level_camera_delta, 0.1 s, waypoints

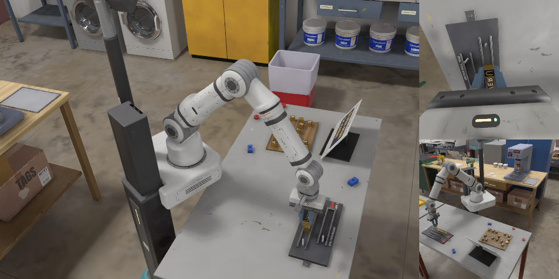R 237 1158 998, 1 100 0, -91 0 42, 21. Base. Camera 1244, -5 61 79, 100 9 0

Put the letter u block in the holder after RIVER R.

R501511495499500500490 B500500499
